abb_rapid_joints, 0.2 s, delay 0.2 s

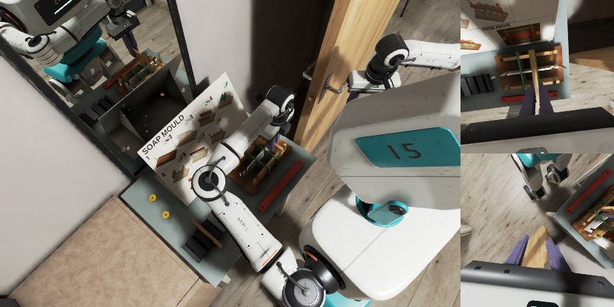R joints 135 71 -103 127 -60 105 -78, 305 -295 1086, 0 0 -100, 70 71 0, 48. L joints 96 6 -84 86 -83 97 92, 421 -38 992, -2 1 -100, 19 -98 -1, 9. Torso joints 353. Base. Camera 114 339 1856, 39 -25 -89, -62 -78 -5
T_ROB_R: MoveAbsJ [135.2,71.1,-103.5,126.7,-60.4,104.9,-77.6], vmax, fine, tool0;
T_ROB_R: g_MoveTo 47.9;
T_ROB_L: MoveAbsJ [96.4,5.5,-84.4,85.7,-83.2,97.2,92.0], vmax, fine, tool0;
T_ROB_L: g_MoveTo 9.0;
Set_torso [353.0];
Set_base [0.0,0.0,0.0];

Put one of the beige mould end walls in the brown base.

T_ROB_R: MoveAbsJ [135.2,71.1,-103.4,126.7,-60.4,104.9,-77.5], vmax, fine, tool0;
T_ROB_L: MoveAbsJ [94.6,-4.6,-86.7,72.4,-86.3,94.1,88.3], vmax, fine, tool0;
T_ROB_L: g_MoveTo 0.0;
Set_base [-0.3,0.0,0.0];
